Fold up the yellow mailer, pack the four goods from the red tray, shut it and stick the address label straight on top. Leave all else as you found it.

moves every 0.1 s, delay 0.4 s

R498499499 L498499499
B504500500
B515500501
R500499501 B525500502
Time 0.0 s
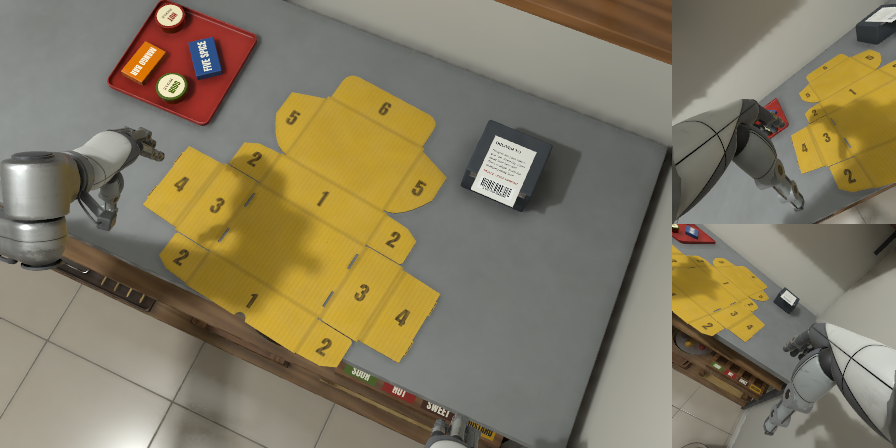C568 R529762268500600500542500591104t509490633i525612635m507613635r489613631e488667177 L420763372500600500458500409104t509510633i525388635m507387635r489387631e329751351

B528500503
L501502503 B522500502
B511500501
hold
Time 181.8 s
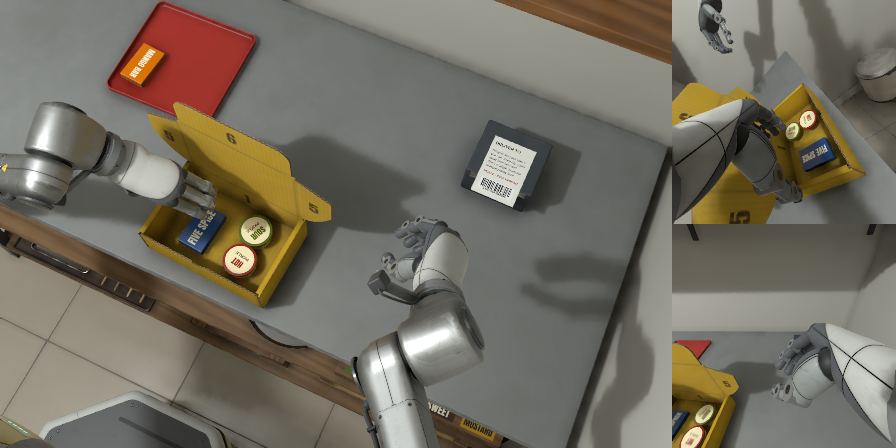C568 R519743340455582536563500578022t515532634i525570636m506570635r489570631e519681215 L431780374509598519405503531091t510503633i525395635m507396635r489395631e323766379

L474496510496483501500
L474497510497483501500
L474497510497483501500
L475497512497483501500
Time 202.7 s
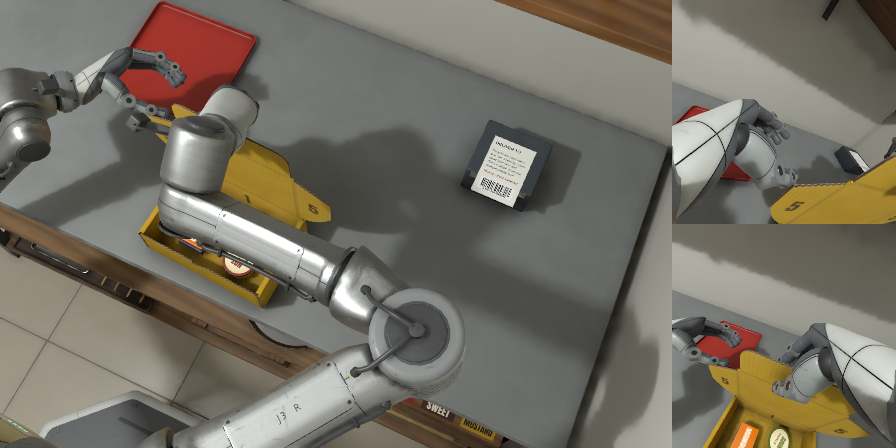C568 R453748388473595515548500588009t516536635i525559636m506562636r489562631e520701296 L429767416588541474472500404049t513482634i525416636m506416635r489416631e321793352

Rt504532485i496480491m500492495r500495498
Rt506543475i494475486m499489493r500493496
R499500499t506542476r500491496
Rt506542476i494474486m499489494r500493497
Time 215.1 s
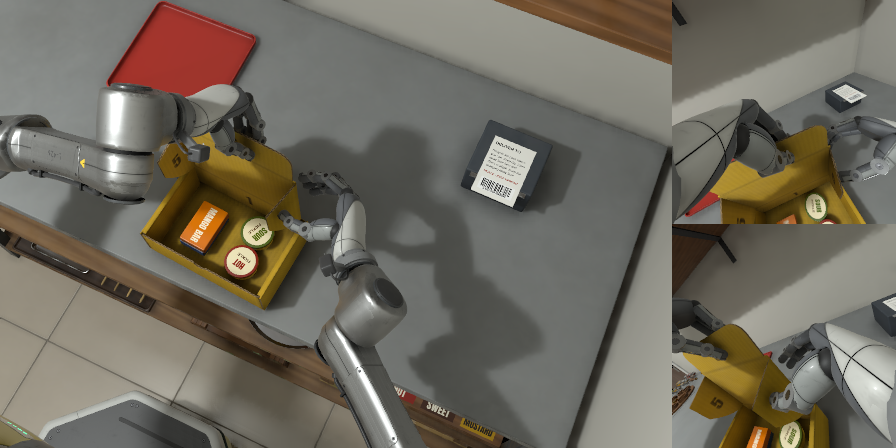C568 R482767369420539547550500586050t513518634i525584635m506584635r488584631e526739237 L466748381527595484450500414000t517458633i525445634m507445635r489445631e364746382

Rt501505500 Lt504462479
Rt501507500 Lt504462479
Rt501508500 Lt504462479r500507496
Rt500502500i500497500m500496500r500496500 Lt504462479m498513493
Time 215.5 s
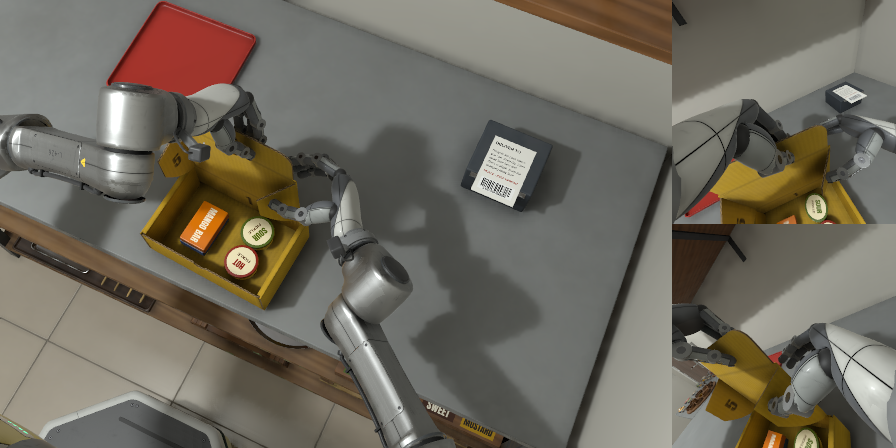C568 R479765375414531540542500591056t512511634i525584635m506584635r488584631e528736246 L467748381527595485450500414000t517457633i525445634m507445635r489445631e364746382

Ri500495500m500495500r500495500 Lt504462479
Ri500495500m500495500r500495500 Lt504462479r499506497
Rt500501500i500495500m500495500r500495500 Lt504462479
Ri500495500m500495500r500495500 Lt504462479
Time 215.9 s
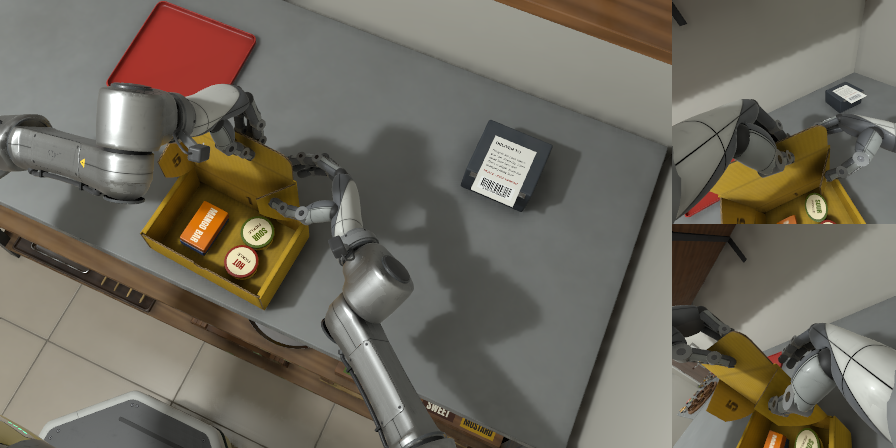C568 R479765375414531540542500591054t512513634i525584635m506584635r488584631e528736247 L466748381527595485450500414000t517457633i525445634m507445635r490445631e364746381

Ri500495500m500495500r500495500 Lt504462479r500507497
Ri500495500m500495500r500495500 Lt504462479
Ri500495500m500495500r500495500 Lt504462479
Ri500495500m500495500r500495500 Lt504462479
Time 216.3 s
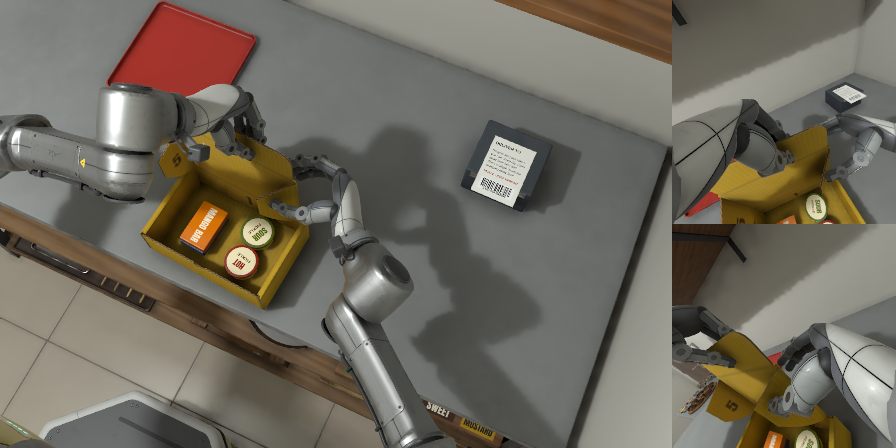C568 R480765375414531540542500591050t512512634i525577635m506577635r489577631e528736247 L467748381527595485450500414000t517457633i525445634m506445635r489445631e364746381

Ri500495500m500495500r500495500 Lt504462479
Ri500495500m500495500r500495500 Lt504462479r501508496
Ri500495500m500495500r500495500 Lt503462479
Ri500495500m500495500r500495500 Lt503462479
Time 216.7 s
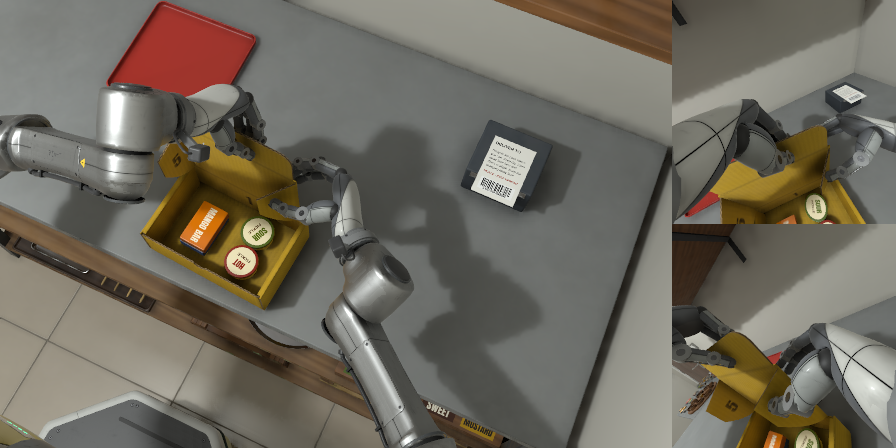C568 R480765375414531540542500591043t512511634i525571635m506571635r489571631e528736247 L467748381527595485450500414000t517457633i525445634m506445635r488445631e364746381

Ri500495500m500495500r500495500 Lt503462479r500507497
Ri500495500m500495500r500495500 Lt503462479
Ri500494500m500495500r500495500 Lt503462479
Ri500494500m500495500r500495500 Lt503462479r500507496
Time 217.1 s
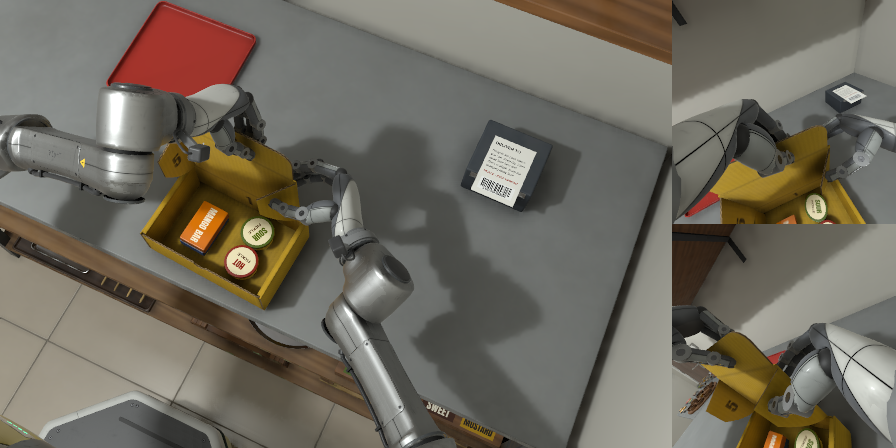C568 R480765375414531540542500591037t512511634i525565636m506564636r489565631e528736247 L467748381527595485450500414000t517457633i525445634m506445635r489445631e364746381

Rt501511500i500498499m500499499r500495500 Lt503462479
Rt502515499i499498498m500500499r500496500 Lt503462479
Rt502516499i499497498m500498499r500497500 Lt503462479
Rt501513499i499496500m500497500r500496500 Lt503462479
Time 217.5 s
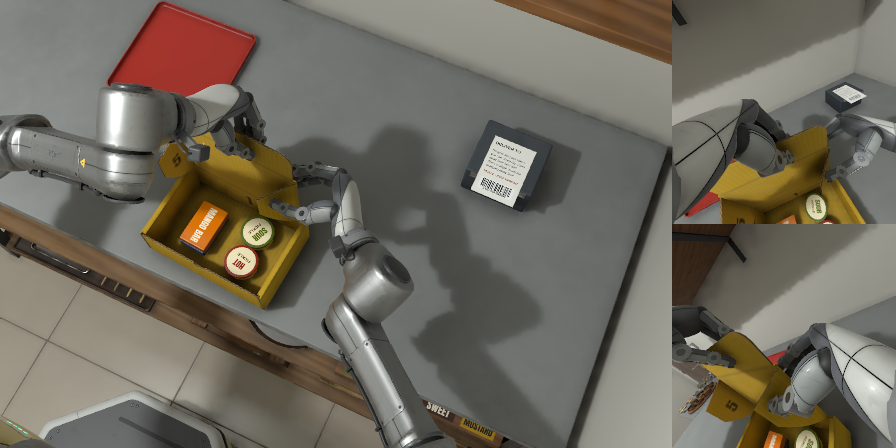C568 R480765375414531540542500591031t512511634i525559636m506558636r489559632e528736247 L467748381527595485450500414000t517457633i525445634m506445635r489445631e364746381

Rt501510499i500496500m500496500 Lt503462479
Rt501510499i500496500m500496500 Lt503462479
Rt501511499i500495499m500496500r500498499 Lt503462479
Rt501512498i499494498m500496499 Lt503462479
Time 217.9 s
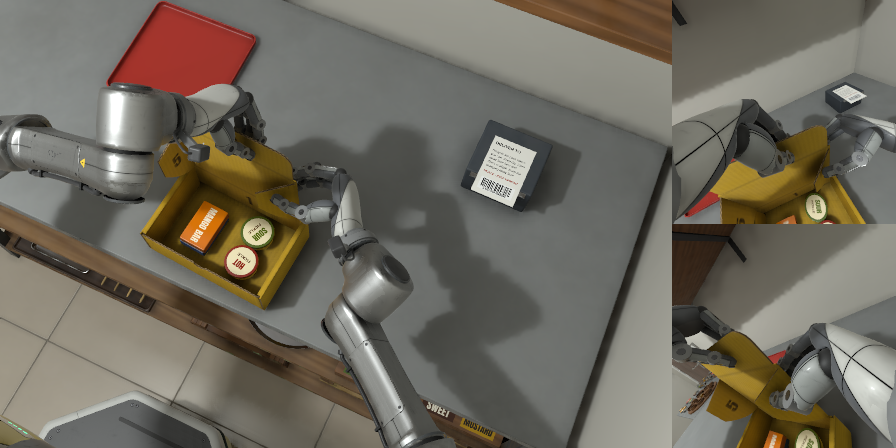C568 R479765375414531540542500591019t514521634i524555634m506556635r489554632e528736247 L467748381527595485450500414000t517457633i525445634m506445635r489445631e364746381

Rt501513497i499493497m500495498r500497498 Lt503462479
Rt501513497i498493497m500495498 Lt503462479
Rt500512498i498493497 Lt503462479
Rt500511498i498493497m499496498 Lt503462479r500506497
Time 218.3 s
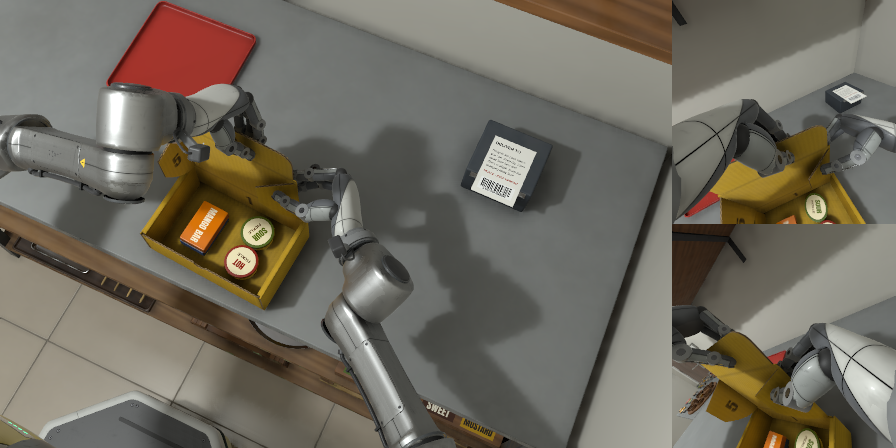C568 R479765375414531540543500590011t514525634i525552635m506552635r489552632e528736247 L467748381528595485450500414000t517457633i525445634m506445635r489445630e364746381

Rt500512498i498492497m499496498r500498499 Lt503462479
Rt500513496m499495497 Lt501480492i497510496m500507497r500503498
Rt500514496i497491496 Lt500499500i500501500m500501500r501500500
Rt500516496m500494497 Lt500501500i500499500m500499500r500499500
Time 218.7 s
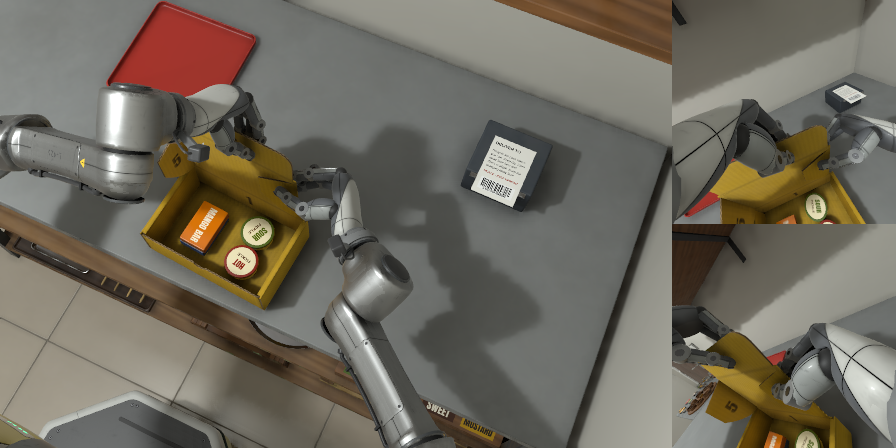C568 R479765375414531540543500590003t515531633i524550634m507550635r488550631e528736247 L466748381527595484450500414000t517458633i525445634m506445635r489445630e364746381

Rt500517495i496491496
Rt500519495i496491496 Lt500499499i500499499m500499499r500499500
Rt500520494i496490495 Lt500500499i500498500m500498500r500498500
Rt500521494i497489495r501498499 Lt500503499i501494500m500495500r500494500
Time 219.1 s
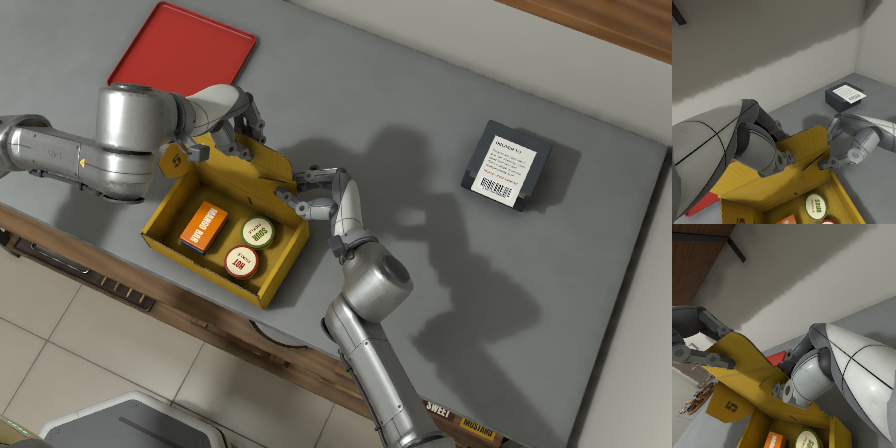C568 R479765375414531540543500590002t515531634i525548634m506549634r488550630e528736247 L466748381527595484450500414000t517459634i525444635m506445635r489445630e364746381

Rt500522493m499493496 Lt499508500i500490501m500489501r500490500
Rt500523493i495488494 Lt498512501i500488501m500487501r500490500
Rt500524492i499487494r500498499 Lt498512501i499488501m500487500r500489501
Rt500525491m498492495 Lt498511501i500488501m500488500r500487501
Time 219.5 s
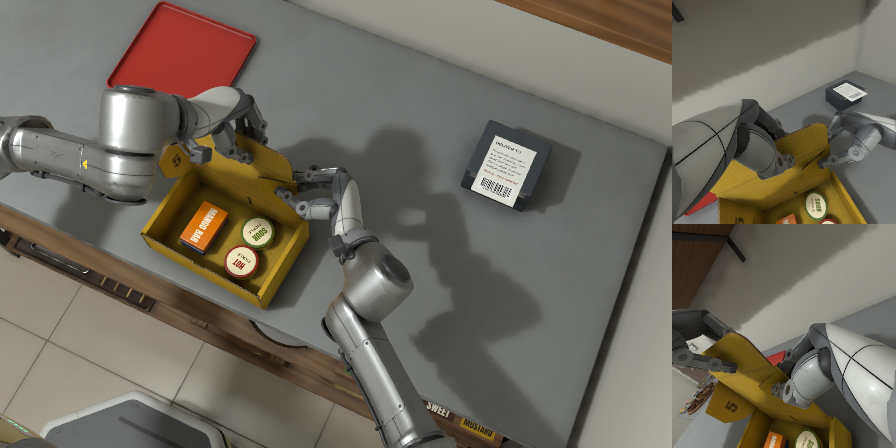C568 R480765375414531540543501590001t515531634i526549634m507549635r488549630e528736247 L466750381527595484450500413002t517461633i525442634m506443635r489443630e364747381

R498499499t500527490 Lt498510500i500488500m500488500r500487501
Rt500528490i496487493 Lt499508500i500490500m500490500r500488500
Rt500529490i496486493m499491495 Lt499504500
Rt500529489i496485492
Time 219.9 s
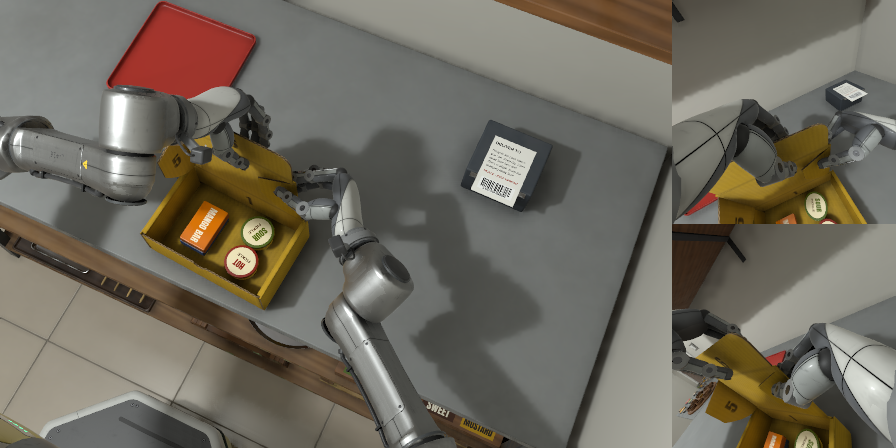C568 R480765375414531540543500590001t515531634i525548634m507549635r489549630e528736246 L467750381527595484450500413029t515473634i525428635m506428635r489430631e364747381

Rt500529489m499491494
Rt500531487i496484491m502489493r500498499
Rt500532487i496483491
Rt499529489i496485492m499491494 L500497497501500500500
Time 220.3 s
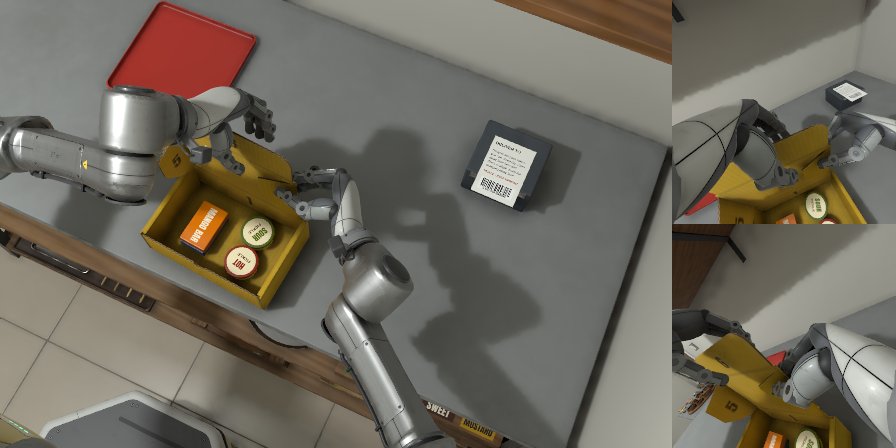C568 R479765375414531540543500591001t516532634i523549634m504549635r489549630e528736246 L467750381527595484450500413049t513482634i525417636m506416635r489416631e364747381

Rt499529489 L502494494501500502500
Rt499529489m500490494 L503492491502500503500
Rt499529489 L504490489502500503500
Rt499529489 L504490489502500503500e512485500
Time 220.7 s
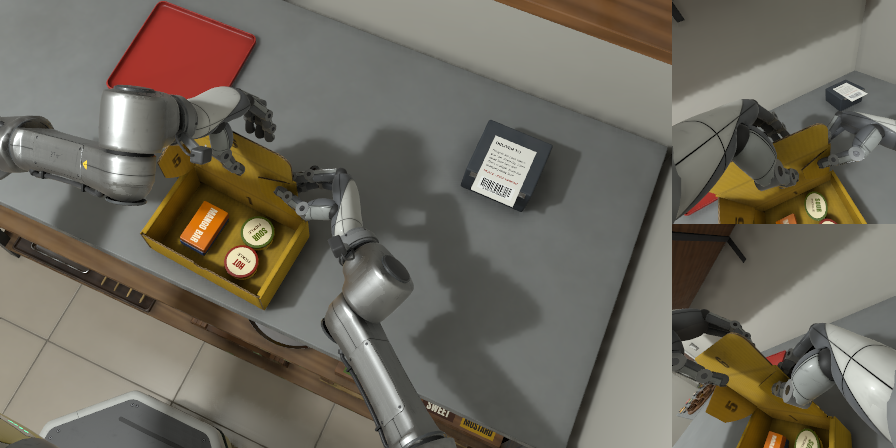C568 R479765375414531540543500591000t516532634i524549634m505549634r489549630e528736246 L467750381527595484450500413049t513482634i525416636m506416635r489416631e364747381

Rt498529489m499491494 L504491490502500503500e510482502
Rt498529489 L504491490502500503500e510480502
Rt498529489 L504491489502500503500e510480501
Rt498529489 L504491489502500503500e510479501
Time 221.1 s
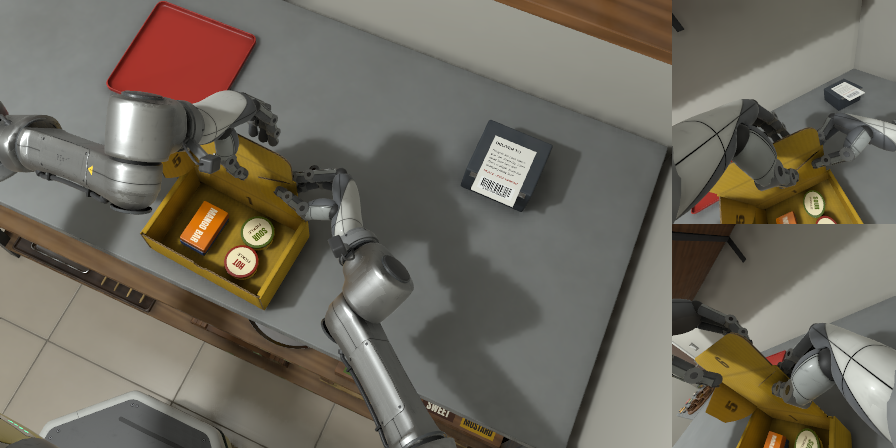C568 R479765375414531540543500590001t516532634i524549634m507549634r489549630e528736246 L469747377523596487450500413049t513482634i525416636m506416635r489416631e368744381

Rt498529489r500499500 L504491490502500503500e510481500
Rt498529489 L502492493501500502500e508487499
Rt497529489 L500496496e505493499
Rt497529489r500498499
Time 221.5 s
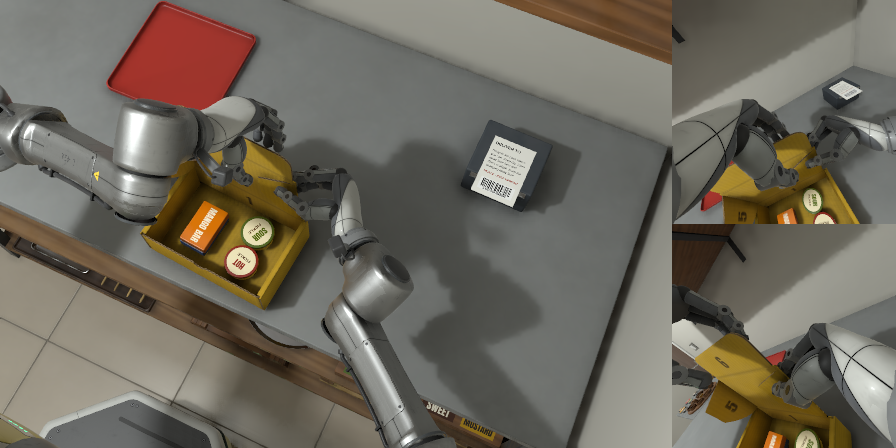C568 R479765375414531540543500590001t516532634i524549634m506549634r489549630e528736246 L471743373518598490450500413049t513482634i525416636m506416635r489416631e373735381

Rt497529489 L498499500500500500500
Rt497529489
Rt497529489i496486493
Rt497529489 L498499498
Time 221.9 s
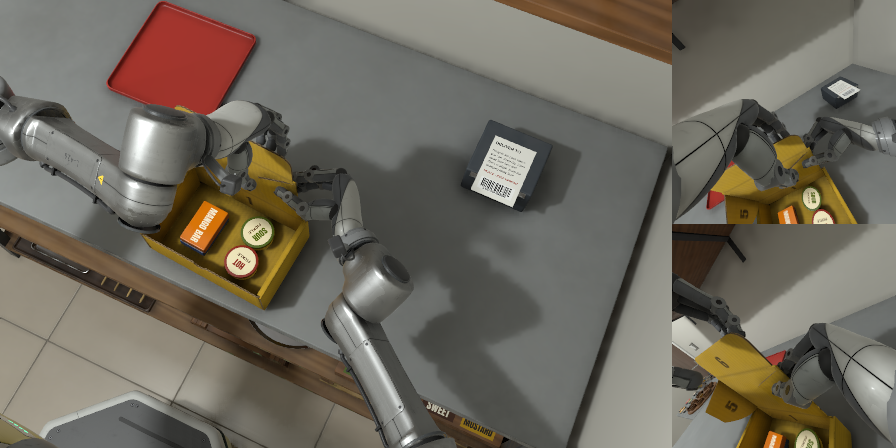C568 R479765375414531540543500590001t516532634i524549634m506549634r489550631e528736247 L472741370515598491450500413049t513482634i525416636m506416635r489416631e376730382

R498499499501500499500t496529488 L498500491503500498500e499494502
R497499498t496529489i496485492m499490494 L497501484507500496500e497490504
R496499497502499499500t496529489 L493502480508500495500e497495503
R497499497503499498500t496531488i496484492 L489504479507501496500
R497499497503500498500t497536485i495484491m499489493 L488507480507501496500m500501500
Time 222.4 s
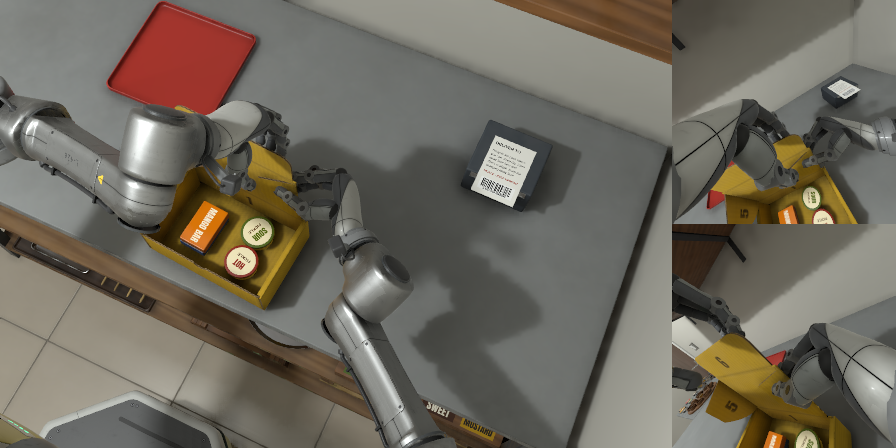C568 R480765375414531540543500591001t516532634i523549634m506549634r489549631e528736246 L472741370516598492450501413049t513482634i525416636m506416635r489416631e376729382

R497499497503500498500t498540482i494482490m498488493r500497499 L488509481507500496500i500502500m500502500
R497499497503499499500t499542480i494482489m499488492 L488512481507500496500m500503500
R497498497503499499500t499542480i494483490m499487492r500496498 L489516482507500496500i500504500
R497498497503500498500t499542480m498488492 L490518484507500496500m500504500r499502500
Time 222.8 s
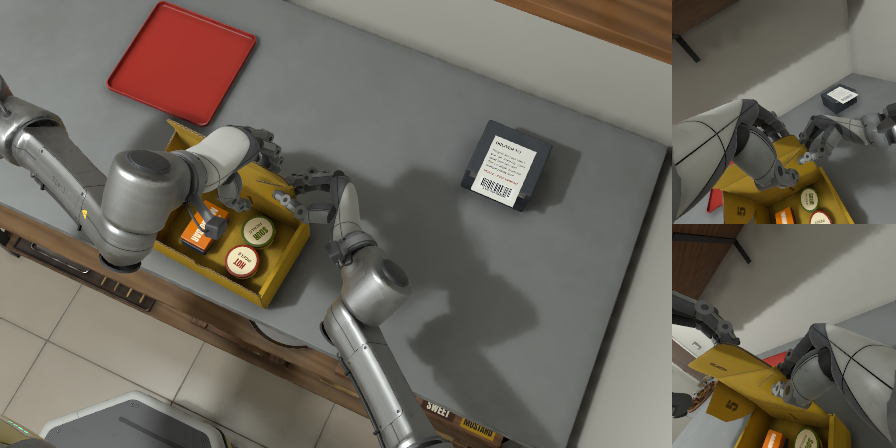C568 R479765374414532541542496591001t515531634i524547633m506549634r489550631e527738245 L470743362522597503450514414051t513482634i525414636m506414635r489415631e374728383

R497498497504500498500t498542480m499487492 L490519485507500496500
R496498496504499498500t498542480 L491521487507500496500m500504500e499511497
R495498495505499497500t498542480 L492523488508500496500i499502499m500504499e499511497
R495499494505499497500t498541480 L493524490508500496500i500500499e500511496
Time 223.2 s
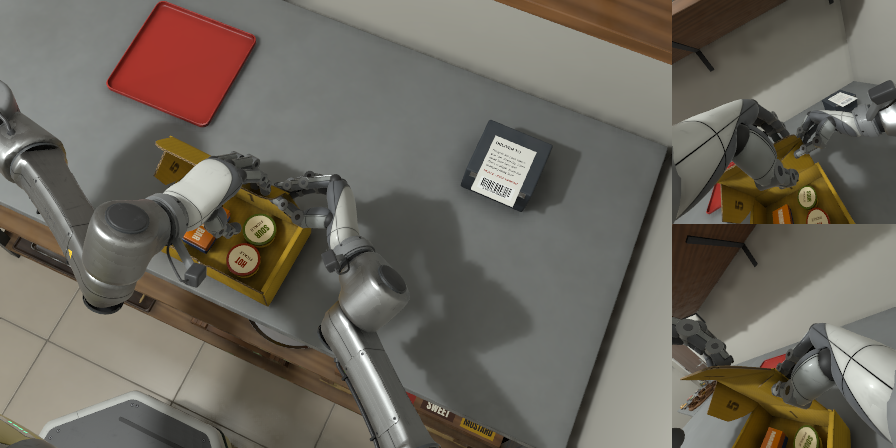C568 R478766372415532541541491591000t515531634i524547633m506549634r489550631e526741243 L466747355529595515452528417051t513482634i525415636m506415635r489415631e374732382

R495499494505499498500t498541480m499487491 L493523491507500496500i500499500m500504500r501499500
R496498496503499499500t498541480 L495515494504500498500i500498500
Rt497541480 Lm499504500
R498498499500500500500t497541480 Li500499500
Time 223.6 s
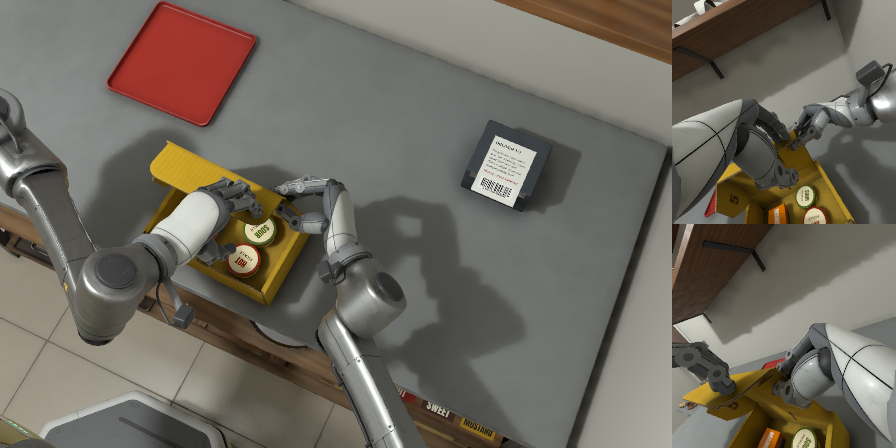C568 R477766370416533543539483590000t516532634i524547633m506549634r488550631e525745241 L463755350536589527454542421049t513482634i525418635m507416635r488416631e374736381

Rt497541480
Rt497541480 Lm499505500
Rt497541481i494483491
Rt497541481
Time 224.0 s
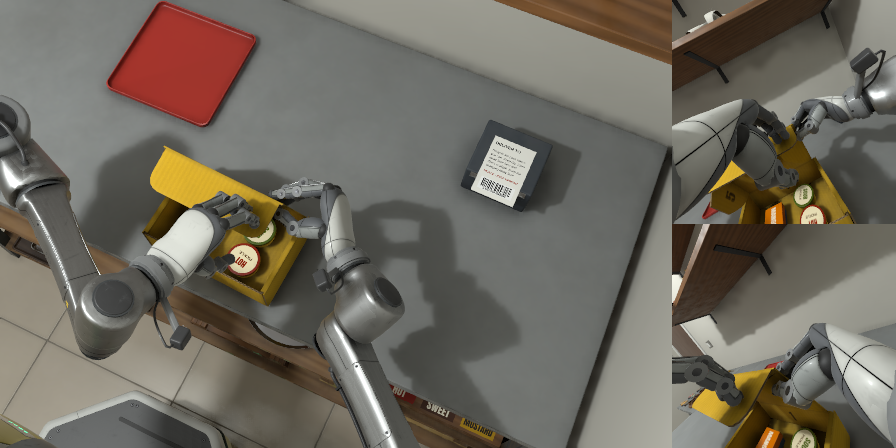C568 R476766369416533543538478590000t516532633i524547633m506549634r488550631e523748239 L462760349539586532456548424050t513482634i525417635m507415635r489416631e374739379

R498497500t497541480
Rt496541480 Lm500505499
Rt496541480
Rt496541480
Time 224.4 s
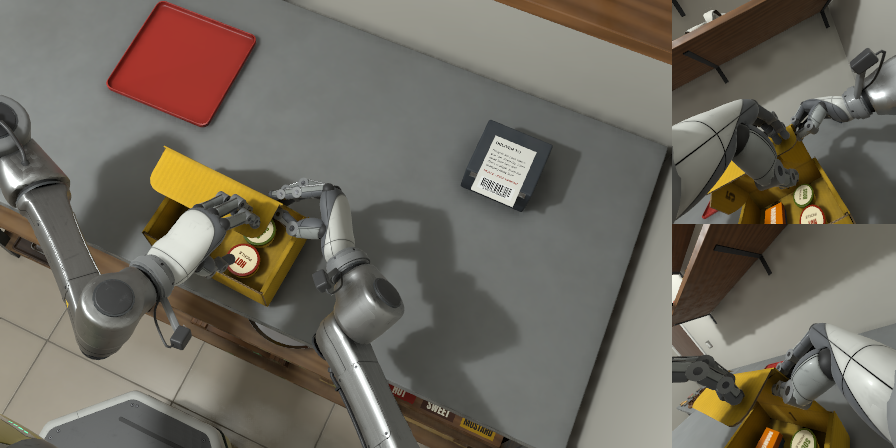C568 R476766369416533543538478590000t516532633i524547633m506549634r488550631e523748239 L462760349539587532456548424050t513482634i525416635m506416636r489416631e374739379

Rt496541481
Rt496541481
R497499497502499499500t496541481 L498506498501499499500
R495500494506498496500t496542481 L497514495503498498500
R493502492509497494500t495541480e493516496 L497520493505498497500
R493502491511496493500t495541481e492517496 L497523492506498497500
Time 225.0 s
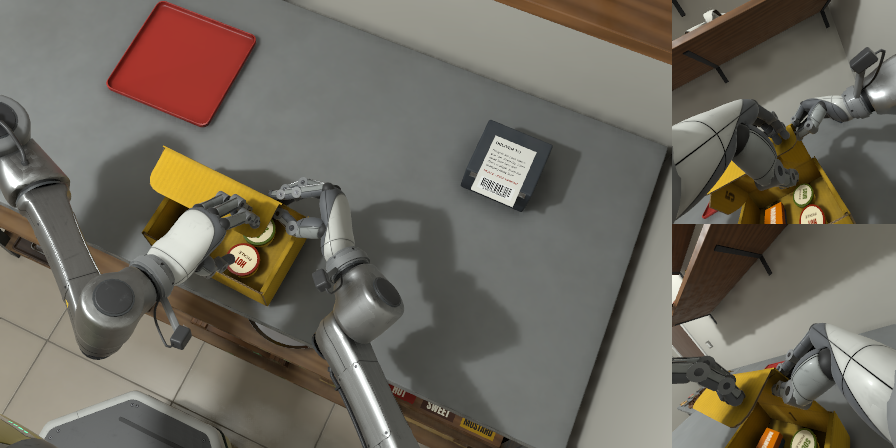C568 R476766369416533543538478590000t515531633i524547633m506549634r488550631e523748239 L462760349539587532456548424049t513482634i525416635m506416635r489416631e374739379

R493503490511496493500t495541480e492515496 L496522492505498497500
R492504490511496493500t495541480e491515494 L496520493504499498500m500501500
R492505489511497493500t494539482i495485491m499488492r500498499 L495520493503500499500m500497501r499502500
R492506489511498493500t491532487i496489494m499490494r500499500 L495519494502500499500m500496501
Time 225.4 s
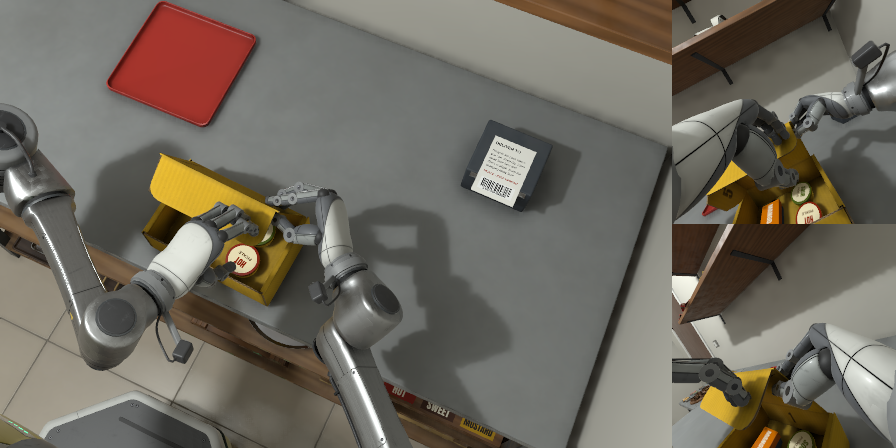C568 R474767367417534544533467588000t515532633i524547633m506549634r488549631e522752237 L461766347541583538459554426048t513482634i525416635m506419635r489416631e375743378

R492507489511498493500t491531487m499491494 L496519494502499499500e501509495
R492508489510498493500t492534486i496487494m499490494 L496518494m500498500e501508496
R492508489510498493500t493538483i494486493r501498499 L496518495500500500500m500497500r500500501e499509496
R492509490511497493500t492534486i495487494 L496518495e498510496
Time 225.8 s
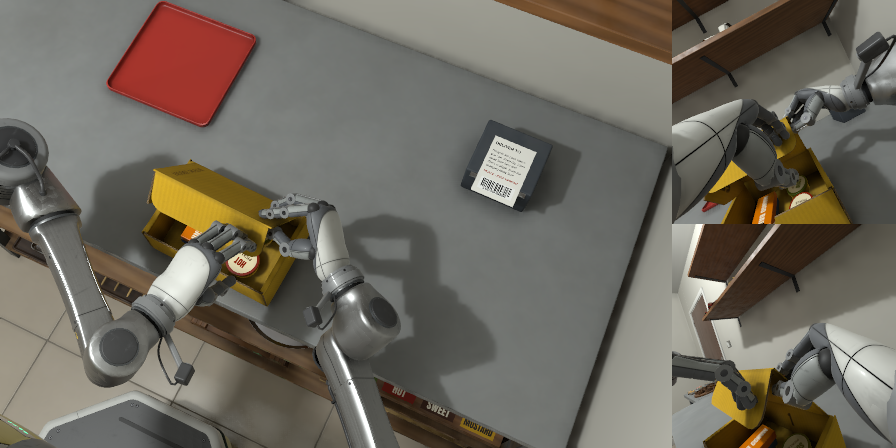C568 R472769363419535546525449582000t516532633i524548633m506548634r488549630e517759234 L460774343543579544462560430048t513482634i525416635m506419635r489415631e377747374

R493510491511497493500t493538483i495485492m499488493 L497518496
R493510491510498492500t495542480i494483491m499487492 L497518497m500496501
R493511491510498492500t495542480i494484491 L498517498r500499500e491519493
R493511491511498492500t495542480 L498516498498500501500e486526492
